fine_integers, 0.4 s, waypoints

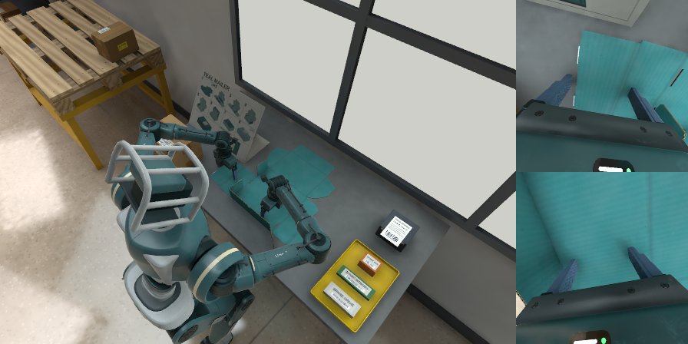R 450 -57 16, 0 14 -99, 100 0 0, 90. L 455 234 14, 0 -3 -100, 0 -100 3, 102. Base. Camera -118 -547 1234, 43 43 -79, 70 -71 -1
45034,-5660,1603,-21447,-21501,-1596,9037,45522,23408,1397,31088,-41,-39,10169,0,0,0

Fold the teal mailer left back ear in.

44961,-5665,509,-21456,-21593,-1733,9045,45537,22124,1267,30896,-126,-104,9969,1,-5,-2
